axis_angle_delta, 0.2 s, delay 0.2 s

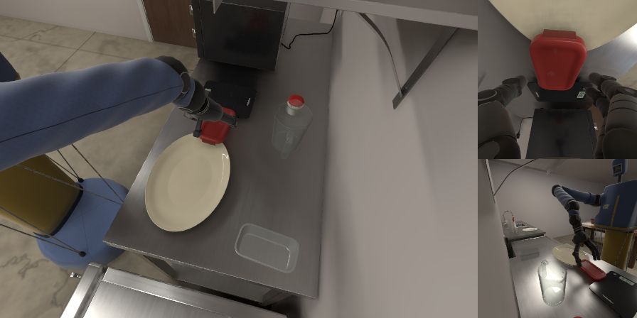R 772 248 81, 3 52 -85, -100 8 1, 114, tips 0 -69 177, 15 68 178, -15 68 178. Camera 970 -301 720, -10 54 -84, 97 23 3

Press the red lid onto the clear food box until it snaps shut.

position: 0.1 1.0 -1.3; rotation: 0.82 -0.56 0.02 0.5; gripper: 10.8; thumb: 0.0 0.5 0.0; index: 0.0 -0.2 0.0; middle: 0.0 -0.2 0.0
